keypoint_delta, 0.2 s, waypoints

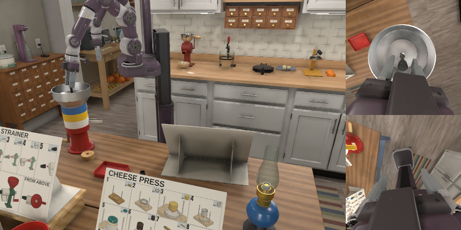R -498 363 1798, 0 100 0, -18 0 98, 94. L -555 416 1371, -19 97 -15, -64 0 77, 47. Base. Camera 1588, -1 40 91, 100 1 0

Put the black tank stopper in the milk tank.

R500500500 L500499500 B500500500
